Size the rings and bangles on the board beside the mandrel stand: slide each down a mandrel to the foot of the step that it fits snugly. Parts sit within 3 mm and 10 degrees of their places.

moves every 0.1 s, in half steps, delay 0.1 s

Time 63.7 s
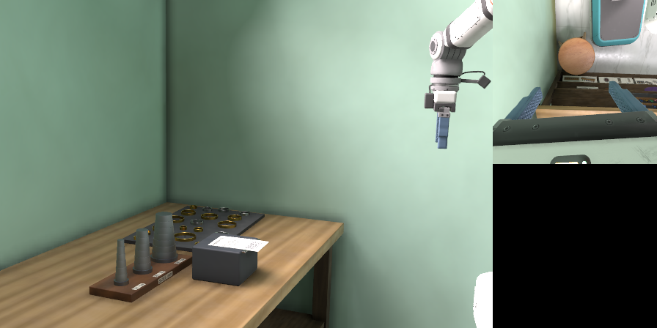C510 R617550611500600499475499403110e631464523

hold
B500500504
B501500515
B502500531
R498500500 B503500550
R498500500 B504500567
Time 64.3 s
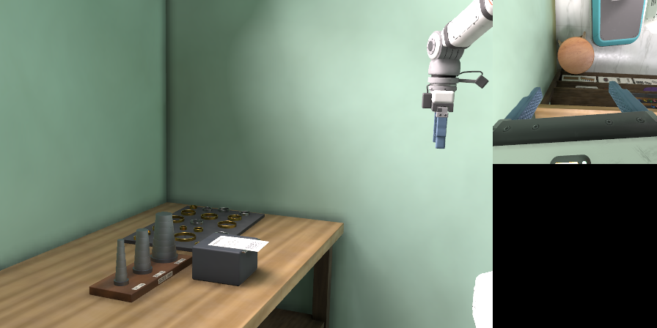C510 R614550610500600499477499403110e630464523

R496500499 B504500582
B504500595
B505500605
B506501608
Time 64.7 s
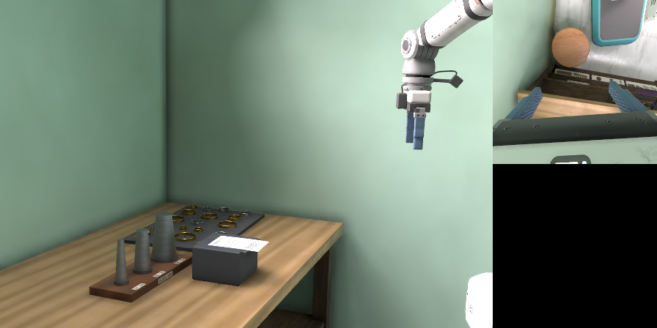C510 R596550604500600499491499400110e625464521

R497500497 B505500608
B503499602
B505502590
B503501576
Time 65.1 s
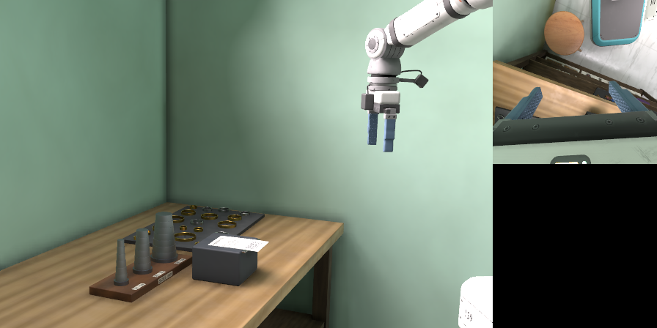C510 R574550592500600499512499401110e619464516

R501500502 B501499557
B501502537
B505502522
R500500500 B514502512
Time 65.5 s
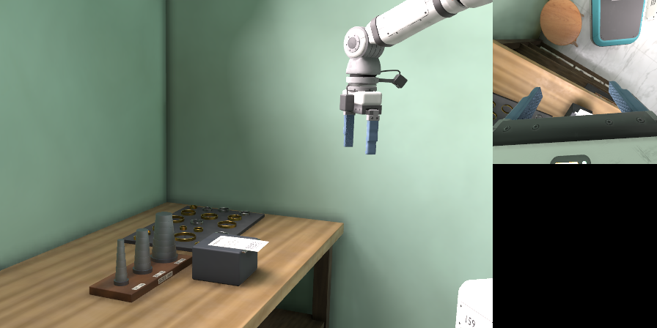C510 R561550582500600499525499403110e616464512

B526502508
B536501504
B543500500
B546500499
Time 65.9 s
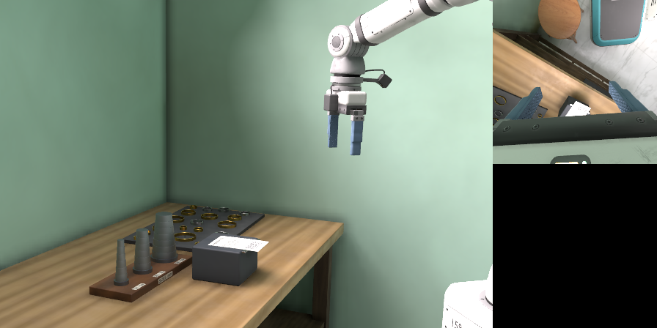C510 R550550577500600499527499404110e606464509

B545500499
B541500499
B534500500
B524500500
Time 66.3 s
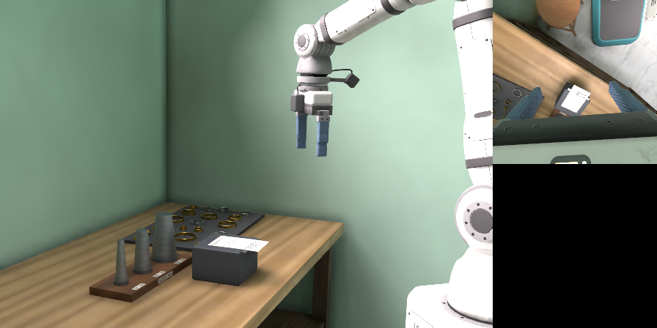C510 R534550573501600499527499404110e589464504

B512500499
B506500494
B507500483
B512500466
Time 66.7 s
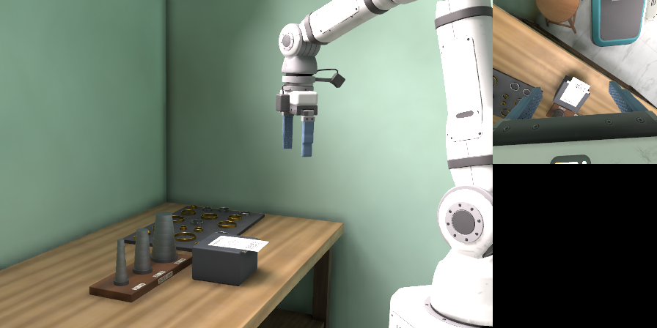C510 R526550571501600499527499404110e582464502

R498502501 B516500449
R501500502 B520499432
B524498416
R500500502 B527498404
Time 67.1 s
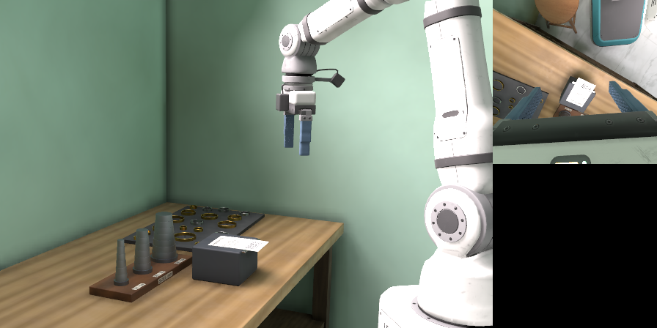C510 R527550576500600499519499402110e577464503

B530498393
B531496387
R500502502500502500500 B532496383
R500502502 B529497386
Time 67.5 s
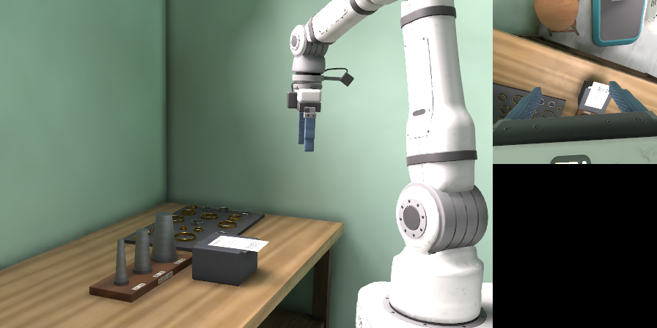C510 R534549589500600499500499400110e569464508

B528494390
B527492401
B521495416
B517495431
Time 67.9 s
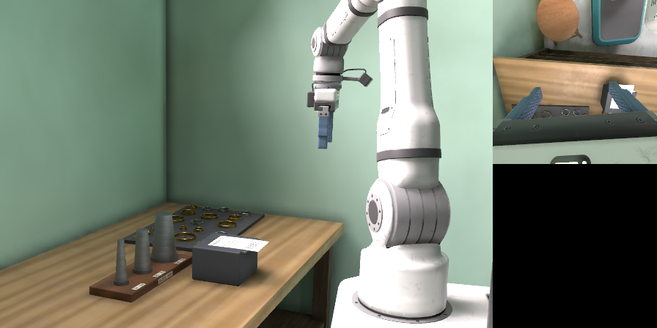C510 R546550602500600499476499403110e562464514

R501496496 B514491456
R491506510498498500500 B507492476
hold
R504494493
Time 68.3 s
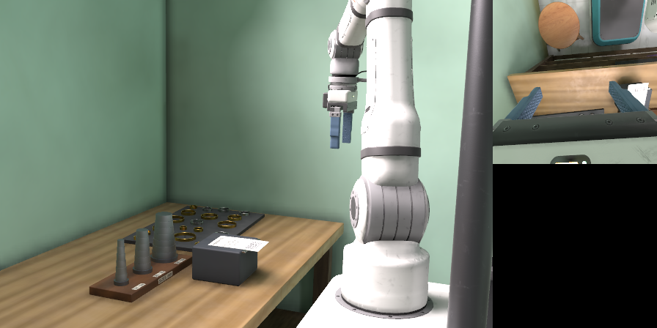C510 R555550606500600499463499407110e559464517

hold
R496502501
hold
hold
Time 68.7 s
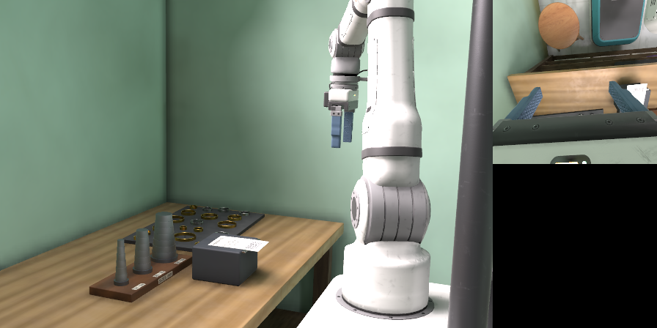C510 R556550605500600499463499407110e559464517

hold
R500500500
hold
hold
B500500500
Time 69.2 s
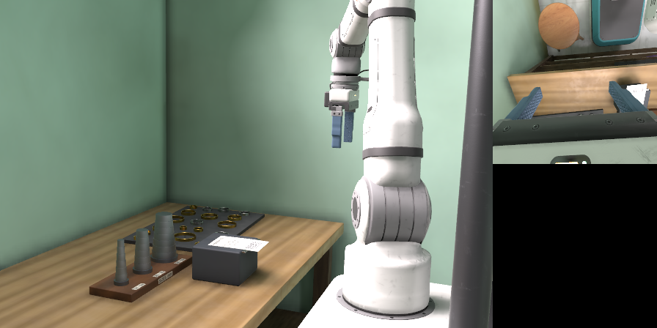C510 R556550605500600499463499407110e560464517

R500498500
Re500508498
Re499514496
Re499522494
Re500526492
Re500530492
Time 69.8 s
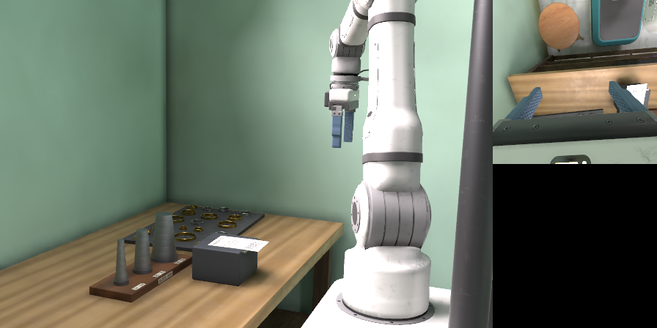C510 R556550605500600499463499407110e560466516

R500498500e500534492
Re500538492
Re500542492
Re500542492
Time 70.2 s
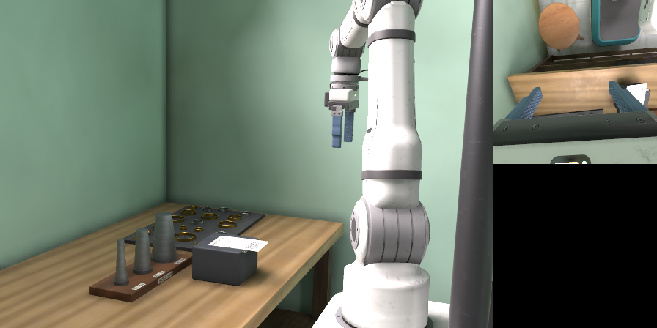C510 R556550605500600499463499407110e560473514

Re499542494
Re501542496
Re501542496
Re500540498
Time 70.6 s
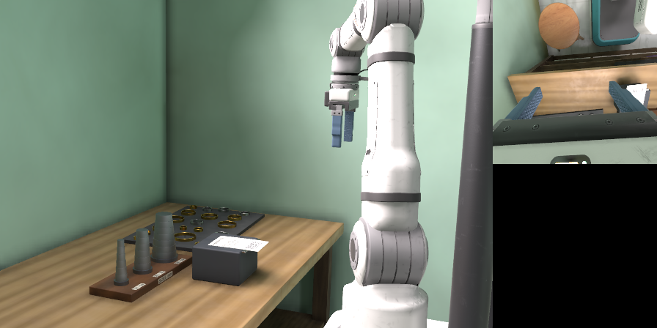C510 R556549605500600499463499407110e560482513

Re500536498
R500502500e500532500
Re500526500
Re500520500
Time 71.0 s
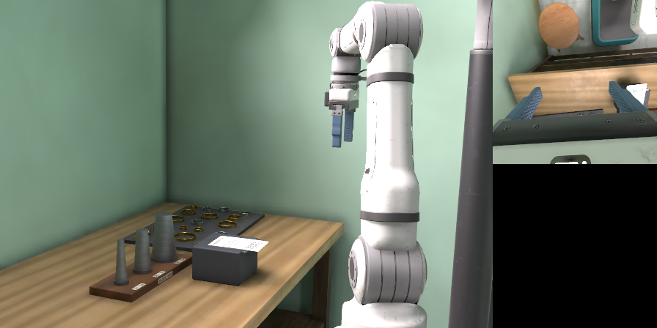C510 R556549605500600499463499407110e560490513

hold
hold
hold
hold
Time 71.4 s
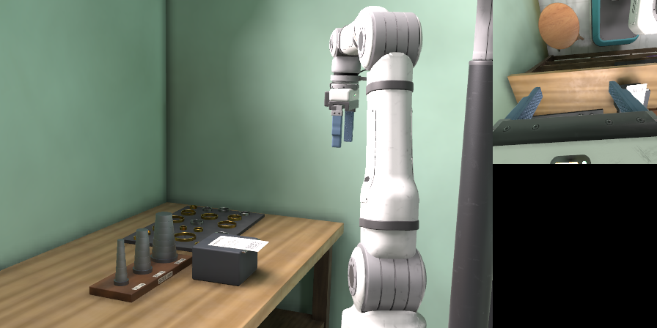C510 R556549605500600499463499407110e560492513

hold
R493502503500508498460
R484502507499516498460
R475504511497524497460
R470504516497532495464
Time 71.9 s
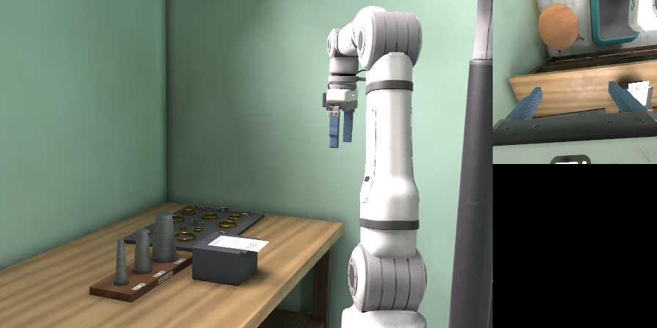C510 R555550605501600499460499408109e559492513

R463504516497536495500
R461506516495538495500
R463508516495538495500
R463508516495538495500
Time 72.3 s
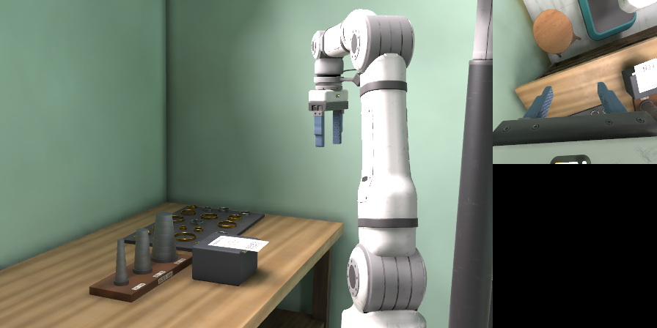C510 R547551609504600495437499422068e557494519

R463506516495538497500
R463508516495538497500
R463508516495538497500
R461508516495538497500
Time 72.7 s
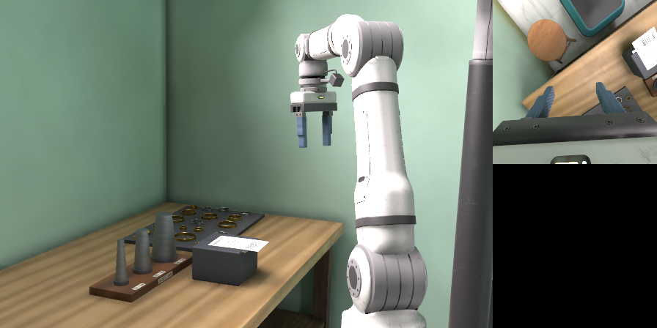C510 R540552612506599490418499443068e554496526

R463510516494538499500
R463510516494538499500
R465510517494538499500
R465512519492538498500
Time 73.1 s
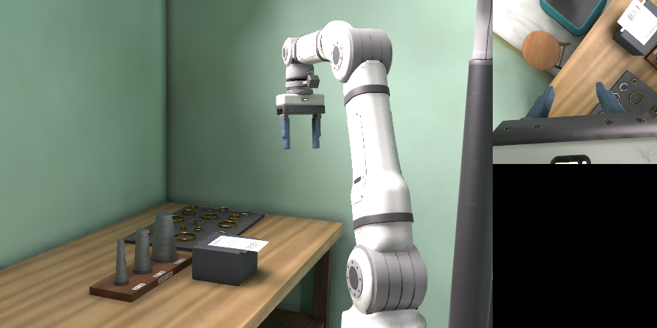C510 R532554615505599485405499468068e551499534

R465512517492538500500
R463510516494538501500
R463510516494538501500
R465512517494538501500
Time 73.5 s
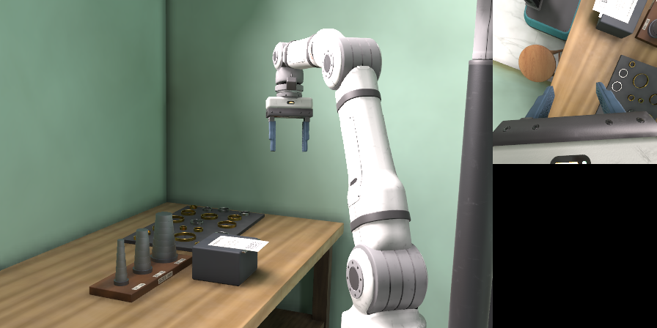C510 R524556619501598479400500495068e548502541

R467514517494538501500
R468512515493538503500
R465510517493538503500
R465512519493538503500
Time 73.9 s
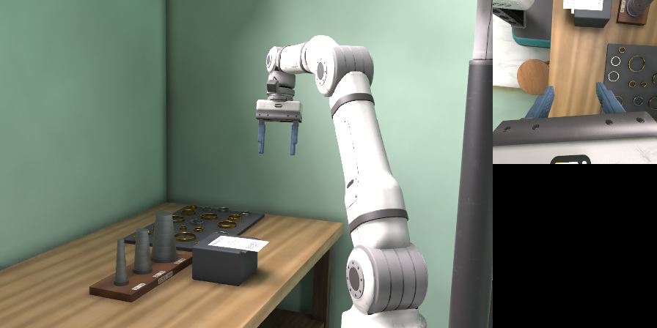C510 R517559622494597475403500523068e546506547

R467512517495538503500
R467514517495538505500
R467512517495538505500
R467514517493538504500
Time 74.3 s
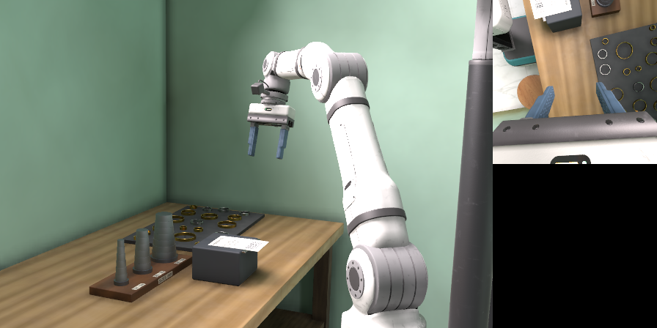C510 R510562625485595474413500549068e545509552

R470514516495538505500
R470512516497538505500
R469512518497538505500
R469514518495538505500
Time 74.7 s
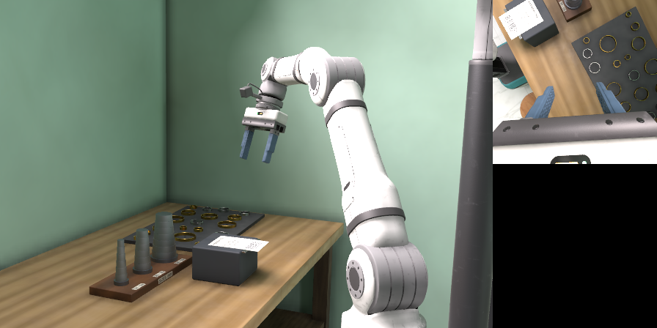C510 R503564629475594475429500571068e544511554

R471514518496538507500
R472512516498538508500
R472512516498538508500
R472514516497538505500
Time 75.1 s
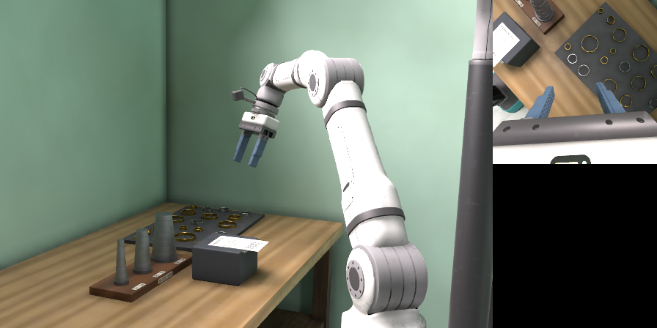C510 R498567632466592480449500586068e544511554

R472514516499538506500
R472514514498538508500
R474512515500538508500
R476514517500538508500
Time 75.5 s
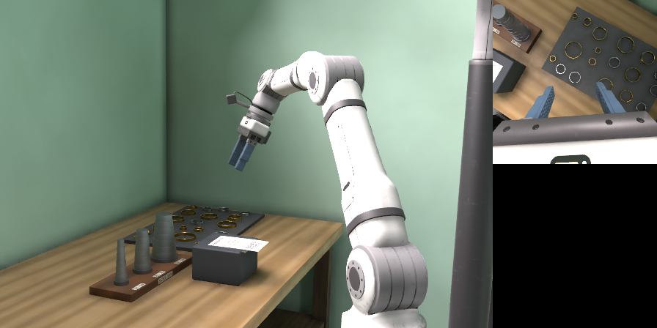C510 R491570635457590490477500597068e543510553

R474512515501538506500
R476512515501538506500
R476512515501538506500
R476512515502538509500
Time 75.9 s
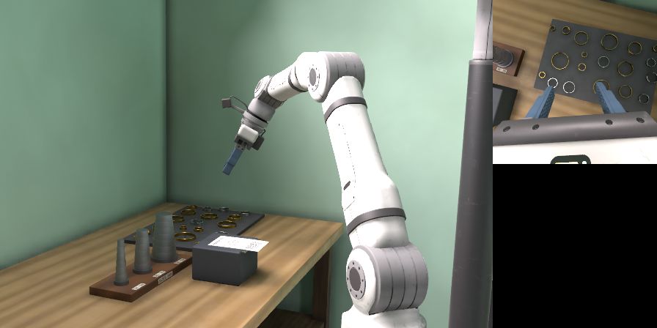C510 R485573639452588502505500600068e543508550

R476514515503538507500
R476514513503538507500
R478512513503538507500
R481510512503536507500
